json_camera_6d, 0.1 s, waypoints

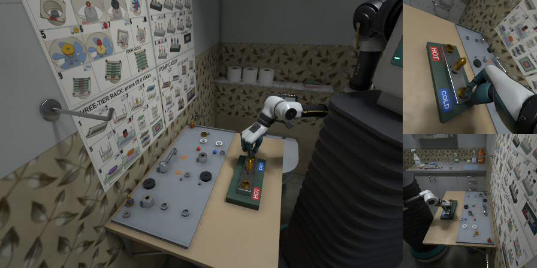R 210 87 863, 3 84 55, -91 25 -34, 0, tips 16 37 125, 17 53 126, 7 44 68, -10 42 60, -21 40 55. Base. Camera 638, -3 -84 -55
{"arm": {"position": [0.210, 0.087, 0.863], "rotation": [0.422, 0.488, -0.764, -0.906, 0.254, -0.338], "gripper": 0.000, "thumb": [0.016, 0.037, 0.125], "index": [0.017, 0.053, 0.126], "middle": [0.007, 0.044, 0.068], "ring": [-0.010, 0.042, 0.060], "little": [-0.021, 0.040, 0.055]}, "base": [0.000, 0.000, 0.000]}

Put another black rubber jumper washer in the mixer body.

{"arm": {"position": [0.210, 0.087, 0.864], "rotation": [0.409, 0.493, -0.768, -0.912, 0.245, -0.328], "gripper": 0.002, "thumb": [0.016, 0.031, 0.125], "index": [0.016, 0.057, 0.127], "middle": [0.007, 0.044, 0.067], "ring": [-0.010, 0.042, 0.060], "little": [-0.021, 0.040, 0.055]}, "base": [0.000, 0.000, 0.000]}
